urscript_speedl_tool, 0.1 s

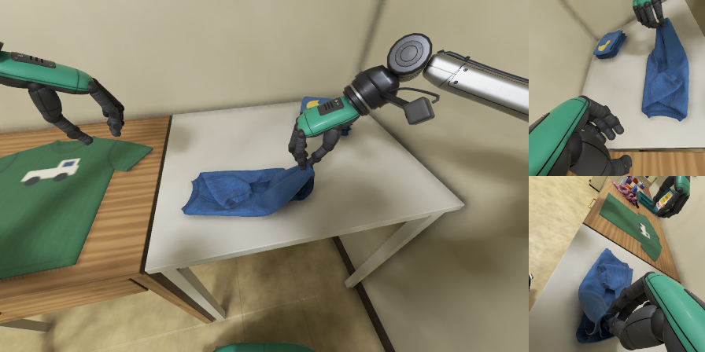R 91 289 303, -6 100 -1, -100 -6 1, 0, tips 15 44 122, 22 56 126, 4 52 124, -13 49 122, -28 51 109. L -298 215 303, 1 100 0, -78 0 -62, 29, tips 15 -25 124, 21 -69 126, 4 -69 126, -13 -70 121, -28 -71 110. Base. Head 0 34. Camera 406, 0 74 68, 100 0 0

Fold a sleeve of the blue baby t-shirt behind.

speedl(in_tool([0.002, -0.076, 0.061, -0.14, 0.00, 0.00]), a=5) # right
rq_move(255) # right
set_thumb([0.000, 0.000, 0.000]) # right
set_index([0.000, 0.000, 0.000]) # right
set_middle([0.000, 0.000, 0.000]) # right
set_ring([0.000, 0.000, 0.000]) # right
set_little([0.000, 0.000, 0.000]) # right
speedl(in_tool([0.000, 0.000, 0.000, 0.00, 0.00, 0.00]), a=5) # left
rq_move(178) # left
set_thumb([0.000, 0.000, 0.000]) # left
set_index([0.000, 0.000, 0.000]) # left
set_middle([0.000, 0.000, 0.000]) # left
set_ring([0.000, 0.000, 0.000]) # left
set_little([0.000, 0.000, 0.000]) # left
set_base([0.000, 0.000, 0.00])
set_head([0.00, 0.00])
